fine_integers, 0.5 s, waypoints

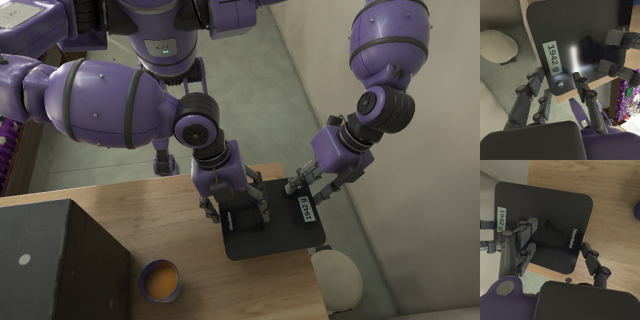R 606 141 98, 27 26 -93, 0 -96 -27, 95. L 574 299 101, 5 -34 -94, 0 -94 34, 55. Camera 830 75 664, -52 14 -84, 18 98 5
60601,14108,9769,-28395,507,-3969,9501,57418,29931,10057,27901,83,754,5494

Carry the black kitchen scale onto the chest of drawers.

60557,14880,10764,-28354,570,-3996,9499,57363,29169,11056,27899,84,770,5490
